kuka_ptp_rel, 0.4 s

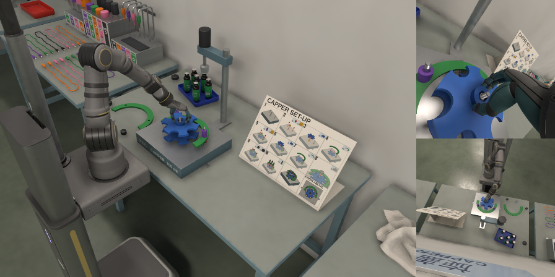R joints -57 17 -39 126 -45 31 102, 448 50 150, 0 1 -100, 72 -69 -1, 37, tips 12 14 104, 21 64 105, 5 65 105. Torso joints 586. Base. Camera -339 -947 1082, 54 56 -63, 73 -69 1

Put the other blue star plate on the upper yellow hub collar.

PTP_REL {A1 0.03, A2 0.14, A3 0.02, A4 -0.02, A5 0.01, A6 -0.11, A7 0.05}
GRIP(45.5)
SET_thumb({thumb_x -0.2, thumb_y -9.9, thumb_z 0.7})
SET_index({index_x 0.3, index_y 7.3, index_z 0.3})
SET_middle({middle_x 0.1, middle_y 7.2, middle_z 0.3})
